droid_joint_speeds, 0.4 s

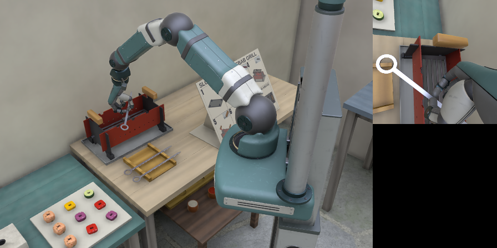R joints 29 52 77 41 -38, 577 -295 168, -47 -16 -87, 87 8 -49, 0, tips 18 36 107, 19 53 108, 6 44 66. Torso joints 718. Base. Camera 31 911 1042, 20 -79 -59, -97 -23 -2

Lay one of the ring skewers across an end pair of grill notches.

[0.15, 0.50, -0.86, 0.69, -1.36, 1.00, 0.000, 0.000, 0.000, 0.000, 0.000, 0.000, 0.000, 0.000, 0.000, 0.000, 0.000, 0.000, 0.000]
